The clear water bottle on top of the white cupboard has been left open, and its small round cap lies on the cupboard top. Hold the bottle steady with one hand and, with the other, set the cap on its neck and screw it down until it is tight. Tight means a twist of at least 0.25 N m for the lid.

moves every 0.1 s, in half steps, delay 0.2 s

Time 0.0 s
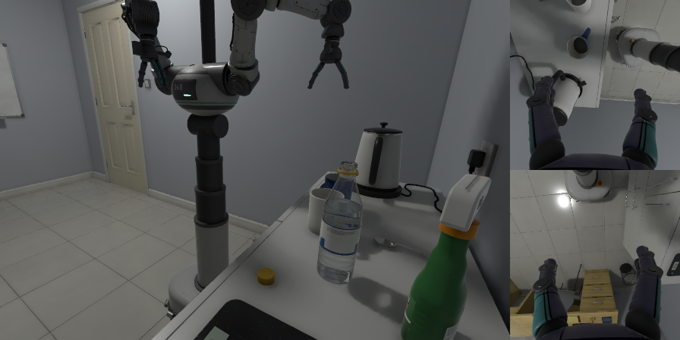C517 R425491422500600500586500449083t500450596i508549597m492549597e401436470 L548490420500600500414500552083t500550596i508451597m492451597e492439418

hold
R500504500 L500504500
R500516500e500516500 L500516500e500516500
R500532500e500534500 L500532500e500534500
R500544500e500544500 L500544500e500544500
R500552500e499544498 L500552500e502544499
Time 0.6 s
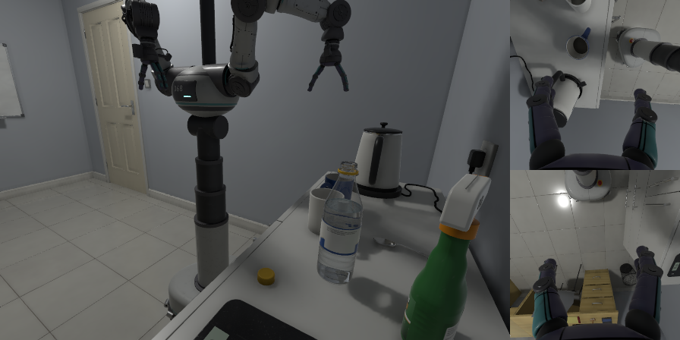C517 R425494422500600500586500449083t500450596i508549597m492549597e401437470 L548493420500600500414500552083t500550596i508451597m492451597e493440418

R501548502e499542498 L499548503e500542500
R499544503e500540500 L501542502e500542500
R498538501e500540500 L500538500e500542500
R500538500e500540500 L500538500e500540500
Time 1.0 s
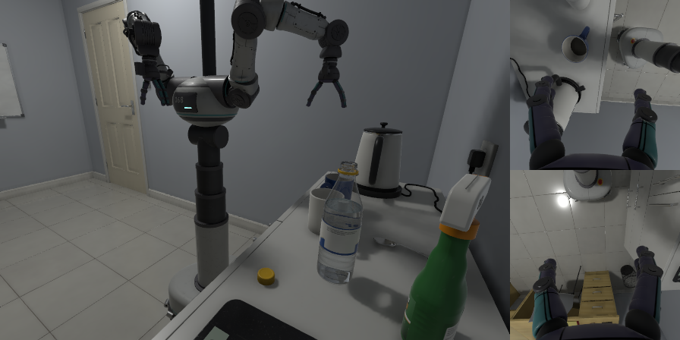C517 R425504422500600500586500449083t500450596i508549597m492549597e401446470 L547503420500600500414500551083t500550596i508451597m492451597e493450418

R500538500e500540500 L500538500e500540500
R500538500e500540500 L500538500e500540500
R500530500e501538502 L500530500e499538503
R501516502e502526504 L500516500e499526503
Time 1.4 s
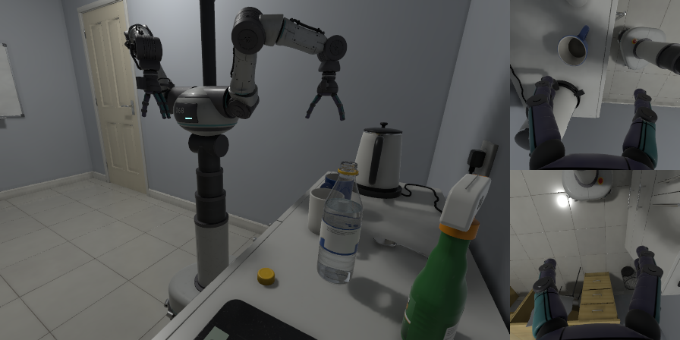C517 R425513422500600500586500449083t500450596i508549597m492549597e401455470 L548512420500600500414500552083t500550596i508451597m492451597e493459418

hold
hold
hold
hold
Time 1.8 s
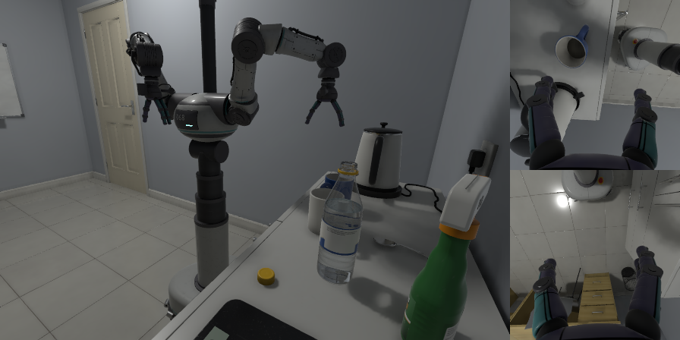C517 R425516422500600500586500449083t500450596i508549597m492549597e401461470 L548515420500600500414500552083t500550596i508451597m492451597e492464418

L497498482494494501500t500499500i500501500m500501500
L493498459487486501500t500496500i500504500m500504500
L490498441483478501500t500493500i500508500m500508500
L489498429481474502500t500490500i500510500m500510500
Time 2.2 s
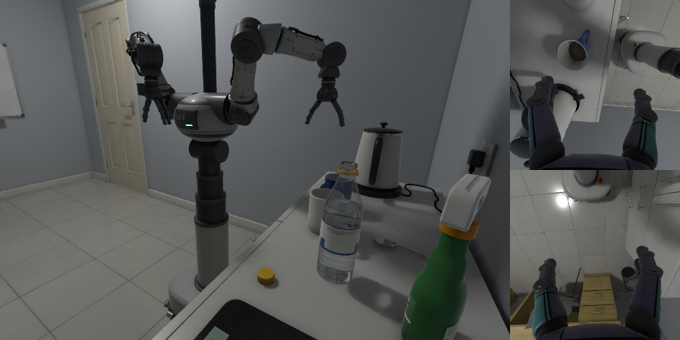C517 R425516422500600500586500449083t500450596i508549597m492549597e401460470 L547515417500600497413502549083t500549596i508452597m492452597e492464418

L488496422479472502500t500489500i500510500m500510500
L487496419477472503500t500491500i500510500m500510500e487516484
L487496419477472501500t500493500i500504500m500504500e486518482
L489498418477470501500t500495500i500504500m500504500e485516485
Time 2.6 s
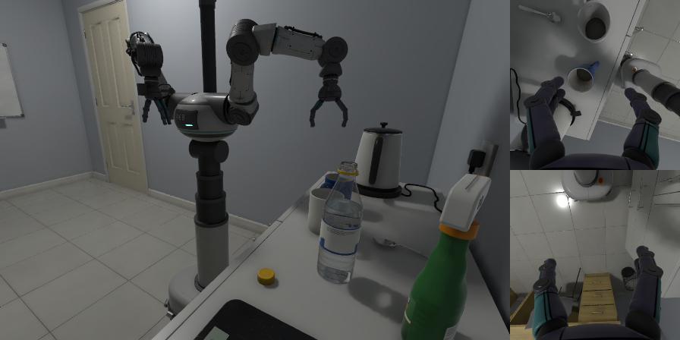C517 R425516422500600500586500449083t500450596i508549597m492549597e401460470 L545514401501598483405506530063t500537596i508463597m492463597e490466416

L487498419475470502500t500498500i500501500m500501500e486516487
R500500500 L487496419475472502500t500494500i500510499m500510499
L487496419477472501500t500503500i500501500m500501500
L487498419477470501500t500501500i500501500m500501500
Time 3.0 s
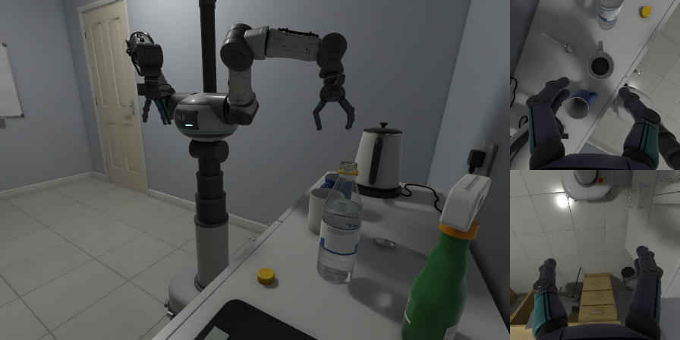C517 R425516422500600500586500449083t500450596i508549597m492549597e401460470 L543514383505594466401508507053t500532596i508468597m492468597e487470412

L487498419477470501500t500498500i500503500m500503500
L488496420477472501500t500480497i500516498m500516498e488528481
L488496422478474501500t500500499i500499500m500499500
L488498427479474502500t500504500i500495500m500495500
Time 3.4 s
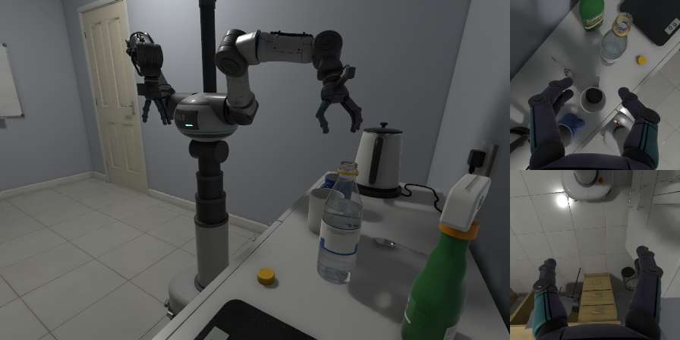C517 R425516422500600500586500449083t500450596i508549597m492549597e401461470 L540513365514587452401507484046t500530597i508473597m492473597e484474409

L490498437481476502500
L490498447484482503500t500503500
L493498459487486501500
L496498471491490499500
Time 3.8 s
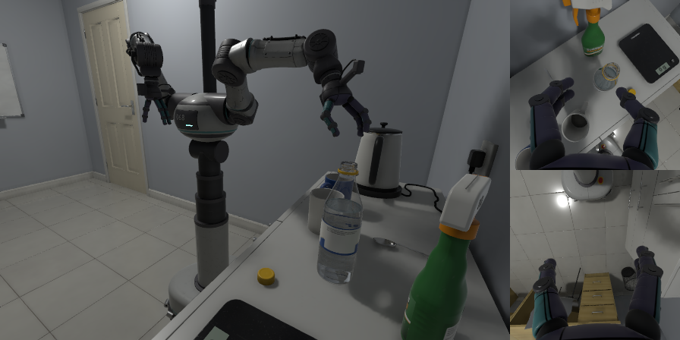C517 R425516422500600500586500449083t500450596i508549597m492549597e401461470 L538512350522580444406502466046t500530596i508472597m492472597e483479406

L498500486496494500500
L498500496
hold
hold
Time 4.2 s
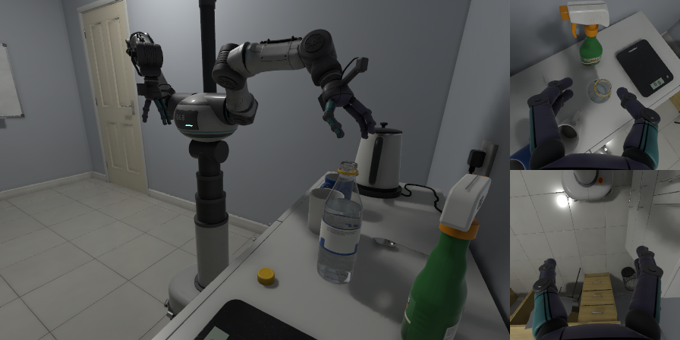C517 R425516422500600500586500449083t500450596i508549597m492549597e401461470 L537512344526577441408500460047t500530596i508471597m492471597e483482404

hold
hold
L501498502
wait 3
L497512497508502503500t500496500i500504500m500504500
L492526491518502505500t500495500i500505500m500505500
L487536486524502509500t500495500i500505500m500505500
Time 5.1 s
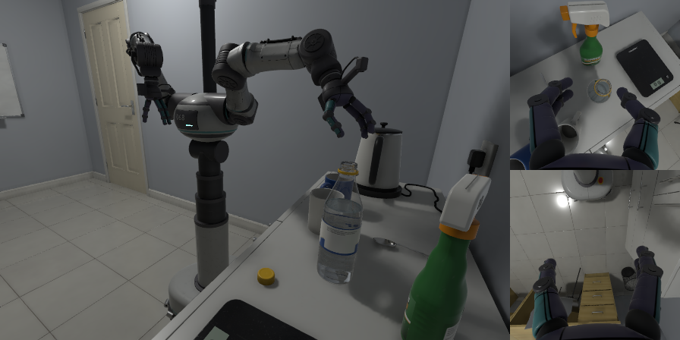C517 R425516422500600500586500449083t500450596i508549597m492549597e401461470 L537512344526577441408500460048t500530596i508471597m492471597e483482404

L486542487526504510500t500495500i500505500m500505500
L492538486524504509500t500495500i500505500m500505500
L499532487517502508500t500495500i500505500m500505500
L503522492509500505500t500495500i500505500m500505500
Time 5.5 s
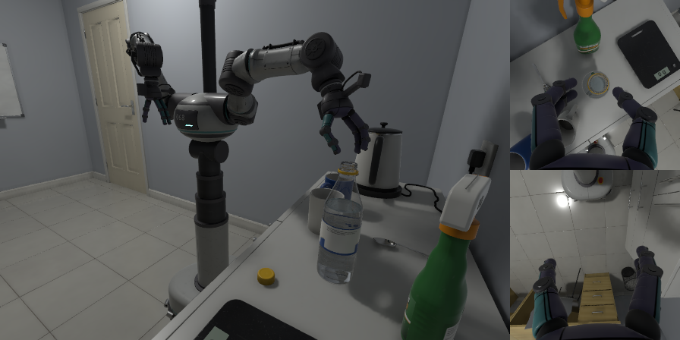C517 R425516422500600500586500449083t500450596i508549597m492549597e401461470 L535520342519586454408500462037t500525596i508476597m492476597e488487402

L502514495t500495500i500505500m500505500
R498502496493494499500 Lt500495500i500505500m500505500
R499506492486488497500 Lt500500499i500505500m500505500
R500508489481484497500 Lt500501500i500505500m500505500
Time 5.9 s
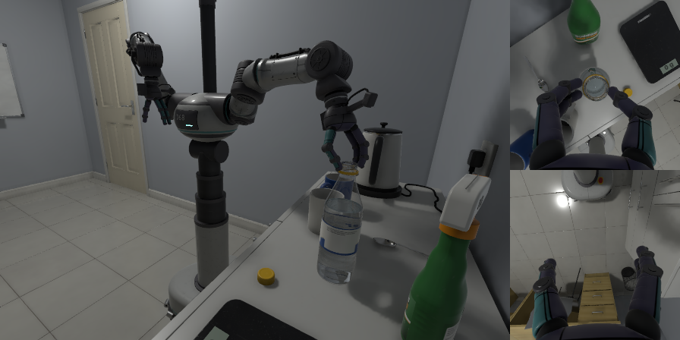C517 R425516422500600500586500449083t500450596i508549597m492549597e401461470 L535525340516591461407500463025t500519596i508482597m492482597e494491401

R501510487476482495500 Li500499500m500505500
R500512485473478494500 Lt500493498i500505498m500505498
R499512483472478495500 Lt500476489i500517493m500516493
R499514483472478495500 Lt500467478i500526486m500524486
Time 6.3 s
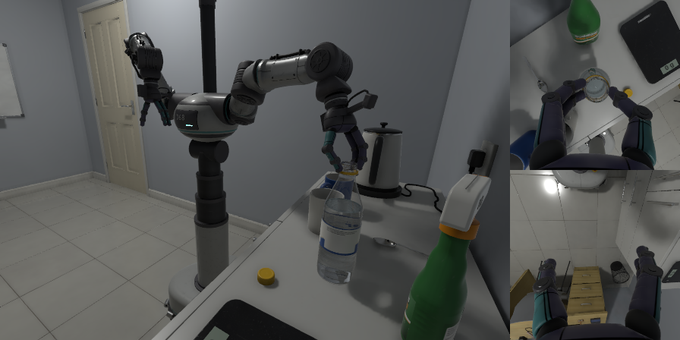C517 R425518419504599487591491459083t500450596i508549597m492549597e398460472 L535525340516591461407500463022t500519596i508485597m492486597e494491401

R499512483472478495500 L500498500t500470481i500524487m500523487
R499512483474478496500 L498490501t500474484i500522489m500521489
R499512483474478496500 L493482503500502500500t500475485
R499514483472476495500 L482478510t500472482i500524487m500524487
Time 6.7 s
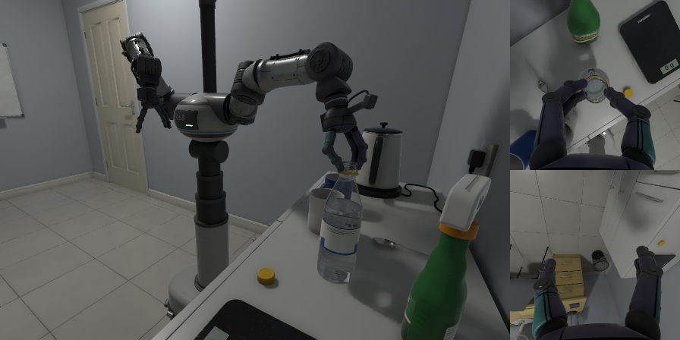C517 R425521415512594467596480478083t500450596i508549597m492549597e394460474 L535525340516591461407500463017t500515595i508487596m492487596e494491401

R497514484472476495500 L472476516t500470478i500527484m500526484e460486502
R497514484472478495500 L459474522500502500500t500468475i500529482m500529482
R497512482472478495500 L446474526500504500500
R499512483473478494500 L433474531500504500500m500529481
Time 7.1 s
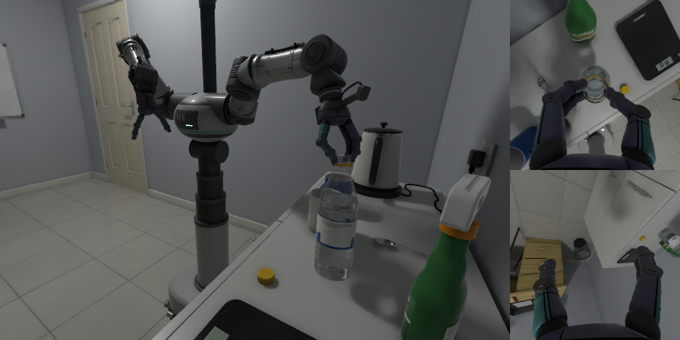C517 R425524411522585452597474499083t500450596i508549597m492549597e391461474 L532522341515591461407500463016t500515595i508487596m492487596e490489401

R499514483473478494500 L423478538500506500500
R499514483472478495500 L412484544500506500500e407486536
R499514483472476495500 L403492548500506500500
R497514484472476495500 L399496548500506500500
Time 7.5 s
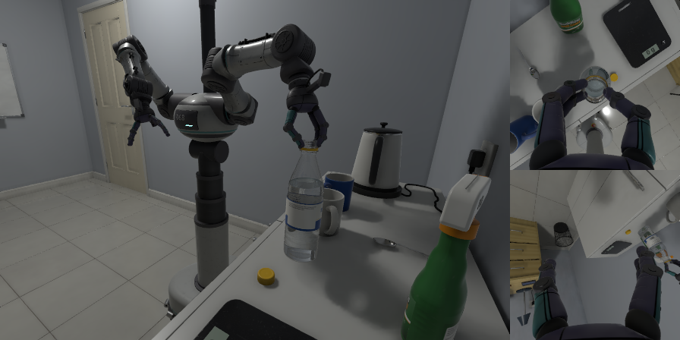C517 R425526407535573441594472521083t500450596i508549597m492549597e389463472 L518517347514591460406500467016t500514594i508487596m492487596e474484405

R497512484473480494500 L402496546500506500500
R499508487479484496500e503512481 L426496536500504500500e441506545
R499506492484488498500e501510487 L450498526500504500500
R499506492488490498500 L459498520
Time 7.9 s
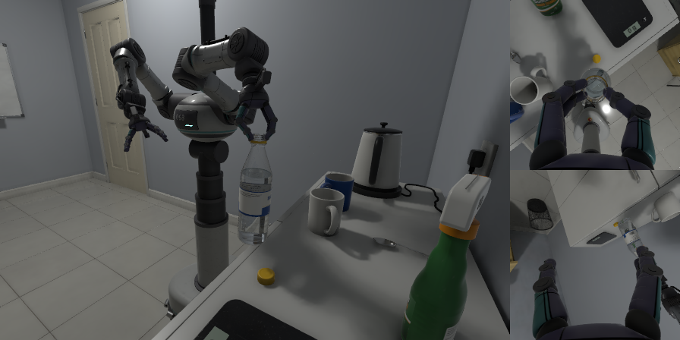C517 R425529403548558434587475542083t500450596i508549597m492549597e389466468 L496516357513590459404500471016t500514594i508487596m492487596e454483416

R501506493490492498500 L463498520503500501500e483484531
R499504492488492498500 L462498523503500501500e510428553
R500506489486488497500 L448498527500504500500e531396572
R500508489481486497500 L431494532498506501500e533412573
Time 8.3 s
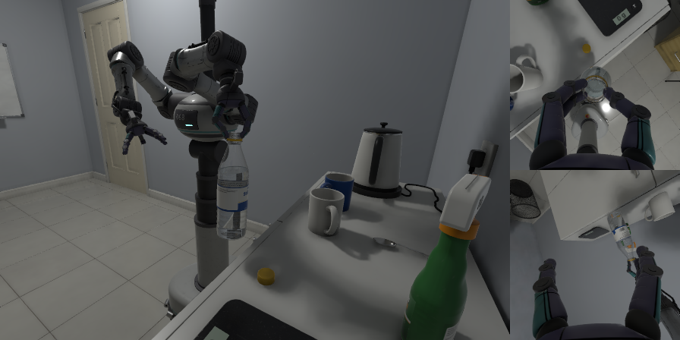C517 R425531401555550433583478551083t500450596i508549597m492549597e388469465 L486517362512591460404500472016t500514594i508487596m492487596e447483423

R499510487479484496500 L420494537500506500500e530438564
R499512483476480495500 L411494541500508500500t500469477i500530481e525454559
R498512481474478496500 L406494545498508501500e520466552
R499512483474480496500 L407496547500506500500e514478542
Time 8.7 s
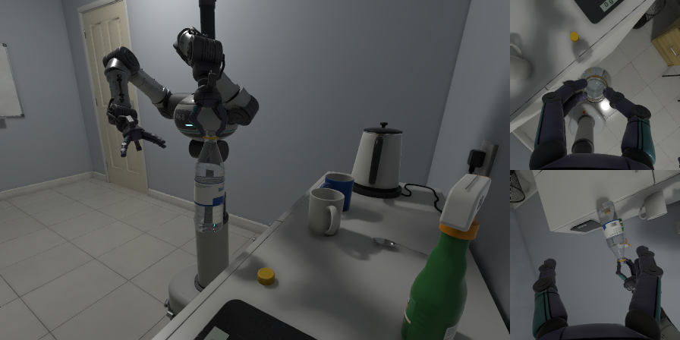C517 R425532398563540433577483562083t500450596i508549597m492549597e385475462 L473517368510591460403500475016t500514594i508487596m492487596e453464437

R498512486476482495500 L412498542500504500500e509486531
R499512487481484495500 L424498537500504500500e507492521
R500508489483486496500 L435496532500504500500e504496514
R501504491488490498500 L448496527501504502500e501498508
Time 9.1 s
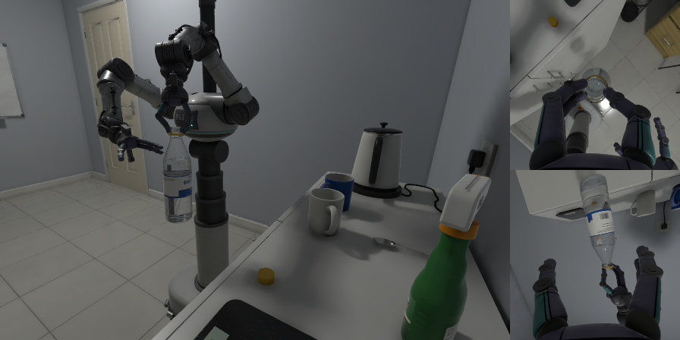C517 R425535394574525438566493575083t500450596i508549597m492549597e382484458 L452516377509591458402500480016t500514594i508487596m492487596e455459447

R500504496491492499500 L462498518e500498504
R501502497 L475498513e499500503
L484498509e501500502
hold
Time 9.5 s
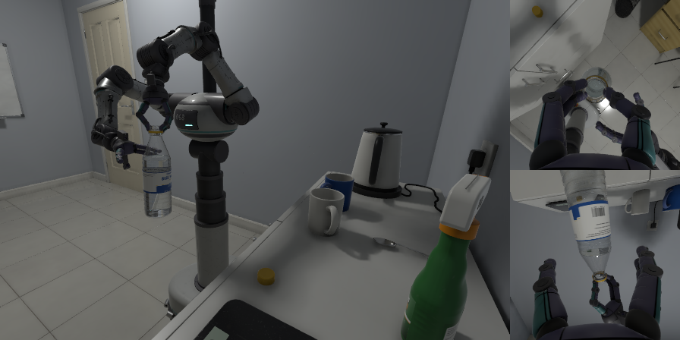C517 R425536392580518442559500581083t500450596i508549597m492549597e382489455 L441516382507591458402500483016t500514594i508487596m492487596e456459449

L499496503
hold
hold
R518502486t500502500i500498500m500498500
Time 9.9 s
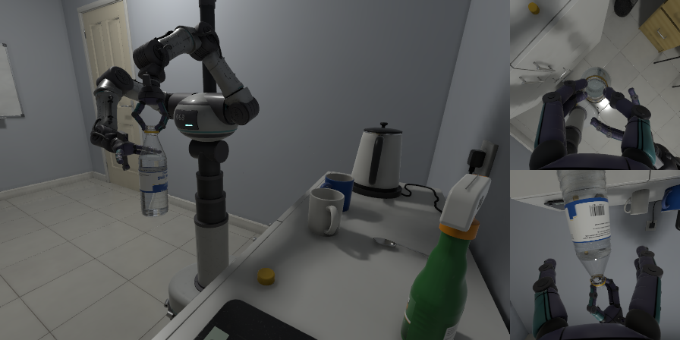C517 R426536392580518442558500581083t500450596i508549597m492549597e382490455 L438516383507591459402500483016t500514594i508487596m492487596e456459449

R536506472t500505500i500495500m500495500
R546510465
R546510465t500504500i500496500m500496500
R536506472t500504500i500496500m500496500
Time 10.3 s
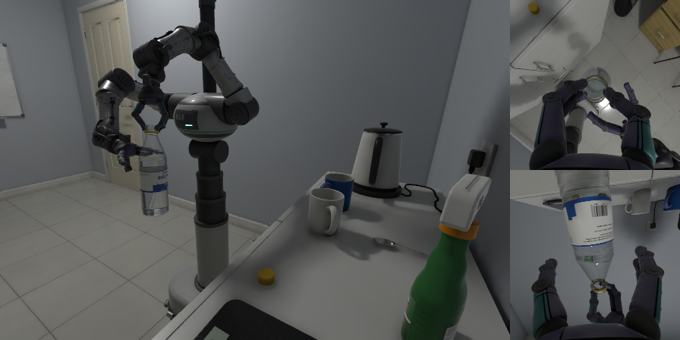C517 R429537389580518442558500581082t500453596i508546597m492546597e385492453 L438516383507591459402500483016t500514594i508487596m492487596e456459449

R522504484i500496500m500496500
R510502493t500503500i500496500m500496500
Rt500503500i500496500m500496500
Ri500496500m500496500
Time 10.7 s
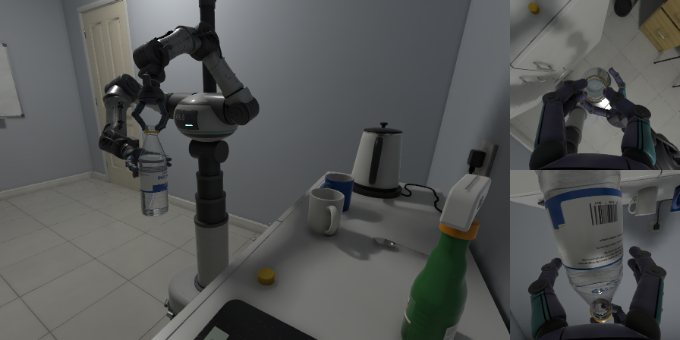C517 R437539383580518442558500581072t500458596i508541597m492541597e391496449 L438516383507591459402500483016t500514594i508487596m492487596e456459449

Rt500503500i500496500m500496500
Rt500503500i500496500m500496500
Rt500503500i500496500m500496500
Rt500503500i500496500m500496500 Lt500469478i500530480m500530480
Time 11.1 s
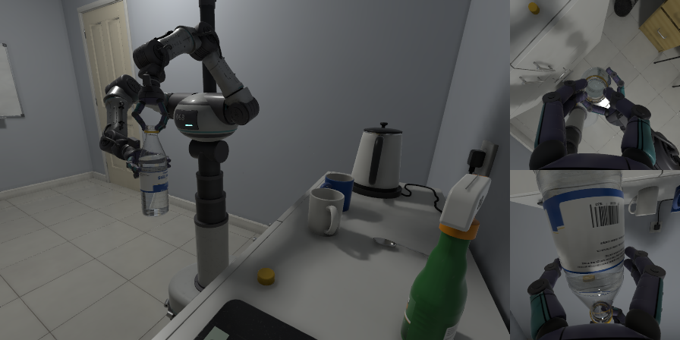C517 R437539383580518442559500581064t500461596i508536597m492536597e392496449 L438516383507591459402500483016t500514594i508487596m492487596e456459449

Rt500498500i500496500m500496500
Rt500500499i500501500m500501500
Rt500519499i500488499m500488499
Rt500537492i500474495m500475496
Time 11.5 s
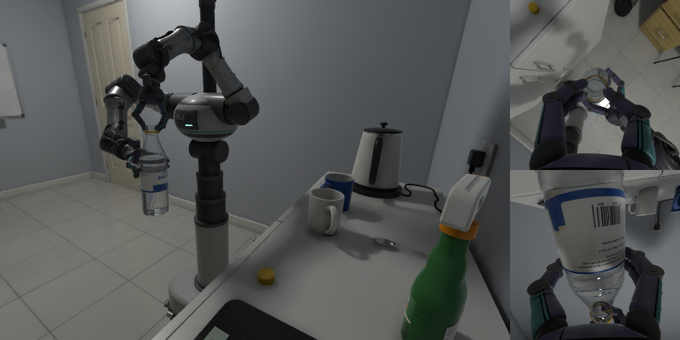C517 R437539383580518442559500581060t500462596i508533597m492533597e392496449 L438516383507591459402500483016t500514594i508487596m492487596e456459449

Rt500545483i500464489m500464489
hold
Rt500544480i500463487m500463487
hold
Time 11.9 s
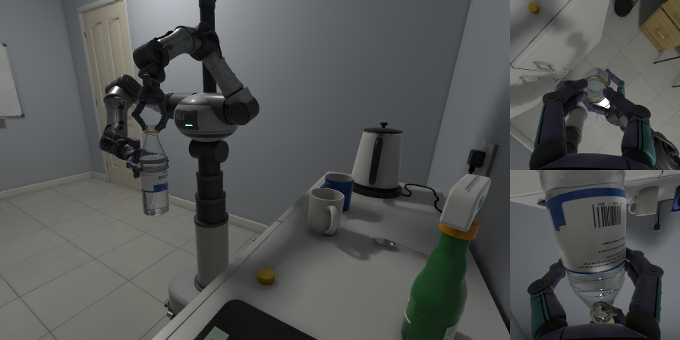C517 R437539383580518442559500581054t500466596i508531597m492531597e392496449 L438516383507591459402500482016t500514594i508487596m492488596e456459449

hold
L500500500t500482492i500517492m500517492
L500502500t500499500i500501500m500501500
Lt500501500i500499500m500499500e505496496
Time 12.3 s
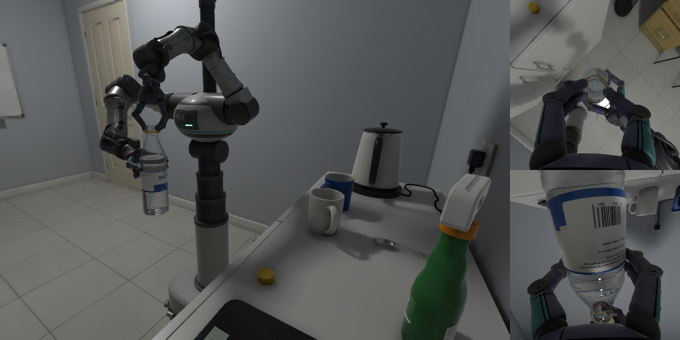C517 R437539383580518442559500581052t500467596i508531597m492531597e392496449 L438516383507591459402500482015t500514594i508487596m492488596e456459449

L501498502
L501482502m500499500e513492499
L504466498t500500499i500500499e523488497
L522460484t500504500i500496500m500496500e529486487
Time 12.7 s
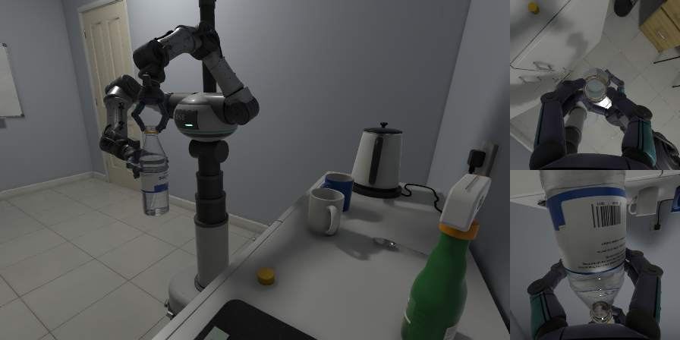C517 R437539383580518442559500581053t500467596i508531597m492531597e392496449 L438517383507591459402500483020t500517595i508485597m492486597e456458449

L544466466t500509501i500490500m500490500
L566480450t500513501i500487500m500487500
L578498443t500511501i500488500m500488500
L579518442500502500500
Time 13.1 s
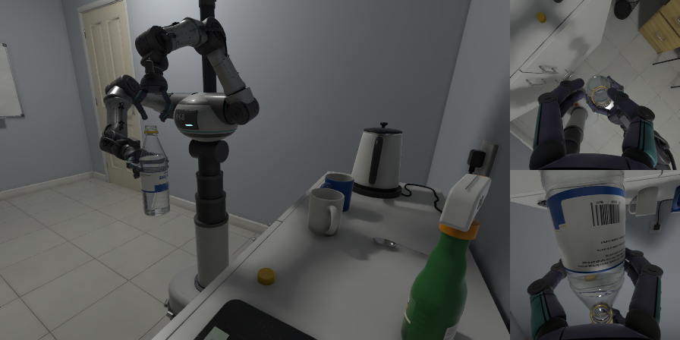C517 R437539383580518442558500581053t500467596i508531597m492531597e392496449 L443509379507591458402500483028t500521595i508481597m492481597e462456446

L578536444502502499500t500502500
L572554449
L565566454502502499500
L562572458503502501500
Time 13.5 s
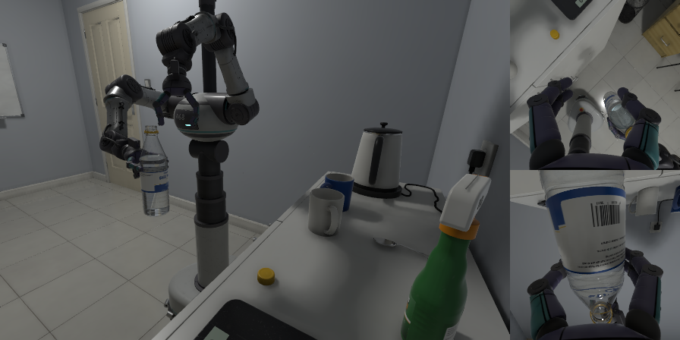C517 R437539383580518442559500581053t500467596i508531597m492531597e392496449 L460513367507591459401500483049t500531596i508470597m492470597e471455436

L562572458503502501500
L562572458504502500500
L562570458
L562570458503502501500e547552443
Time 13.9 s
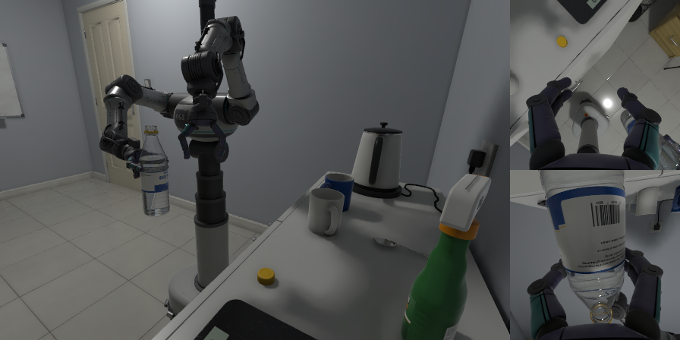C517 R437539383580518442559500581053t500467596i508531597m492531597e392496449 L474528358506592461401500485049t500530596i508470597m492470597e478461422

L562572458503502501500e551558446
L561570459503502501500e547564452
L557568460504502498500e541570458
L550562465502502499500e536568467
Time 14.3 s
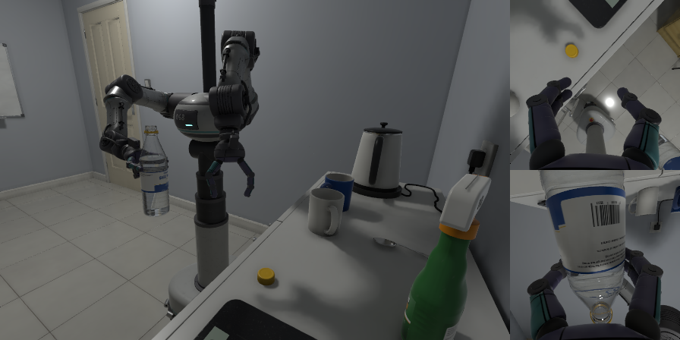C517 R437539383580518442559500581053t500467596i508531597m492531597e392496449 L488544348505593464401500486049t500530596i508470597m492470597e488472410

L544554470
L533546479500500500500
L520538487
L510526493
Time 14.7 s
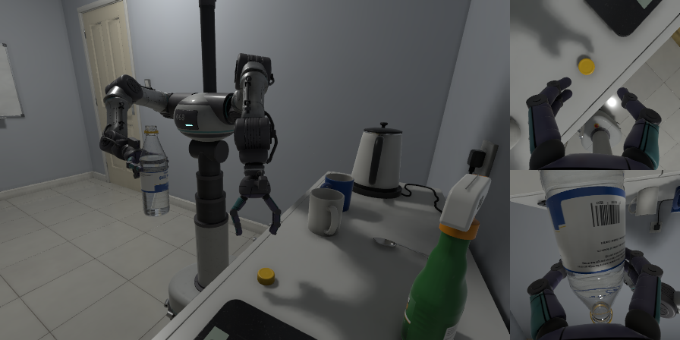C517 R437539383580518442559500581053t500467596i508531597m492531597e392496449 L499557341504594465401500487049t500530596i508470597m492470597e496487402

L506516498
L502508499
hold
hold
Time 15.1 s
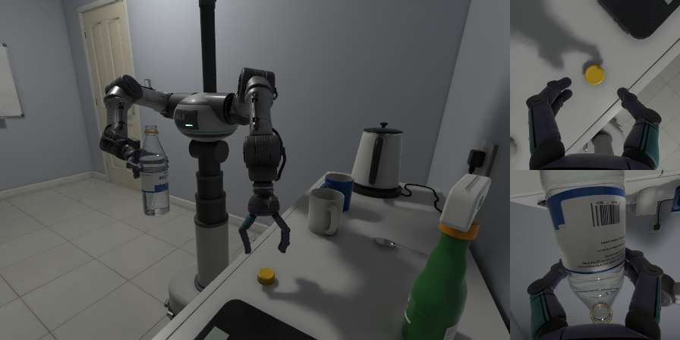C517 R437539383580518442559500581053t500467596i508531597m492531597e392496449 L503564339505594466401500487049t500530596i508470597m492470597e498494400

hold
hold
hold
L498498501
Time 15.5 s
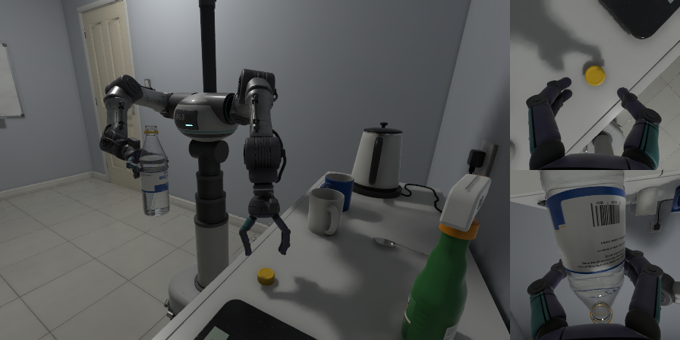C517 R437539383580518442559500581053t500467596i508531597m492531597e392496449 L503564339505594466401500487049t500530596i508470597m492470597e497494400

hold
hold
hold
L502516495t500496500i500504500m500504500
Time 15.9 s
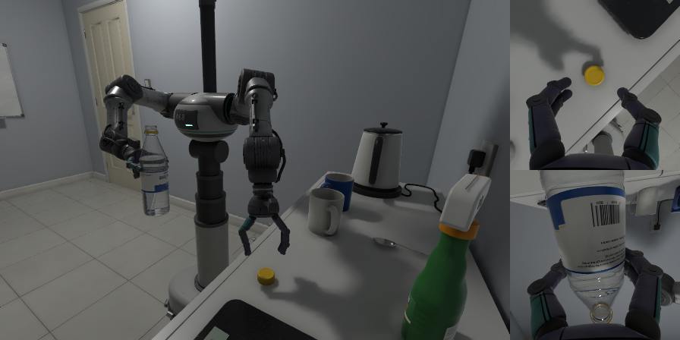C517 R437539383580518442559500581053t500467596i508531597m492531597e392496449 L502564339505594466401500487049t500530596i508470597m492470597e497494400

L502532488t500495500i500505500m500505500
L503538486t500495500i500505500m500505500
L502536488t500495500i500505500m500505500
L501526491t500495500i500505500m500505500
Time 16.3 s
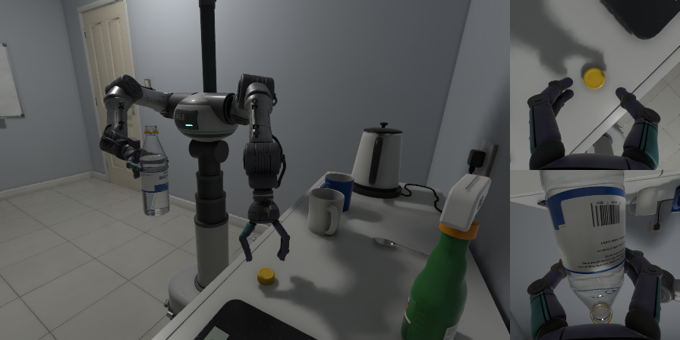C517 R437539383580518442559500581053t500467596i508531597m492531597e392496449 L503568337505594466401500487044t500528596i508472597m492472597e497498399

L499516494t500495500i500505500m500505500
Lt500495500i500505500m500505500
Lt500495500i500505500m500505500
L501500502t500495500i500505500m500505500
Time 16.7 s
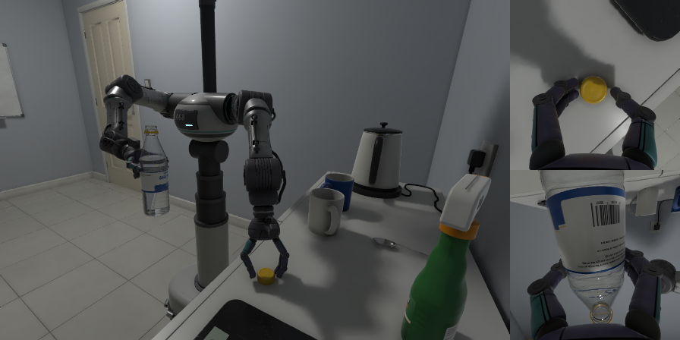C517 R437539383580518442559500581053t500467596i508531597m492531597e392496449 L503574335505594466401500487033t500522596i508478597m492478597e496506398

Lt500501500i500502500m500501500
Lt500485495i500512497m500512497
Lt500471483i500523490m500524490
L500500500t500464472i500530483m500531483
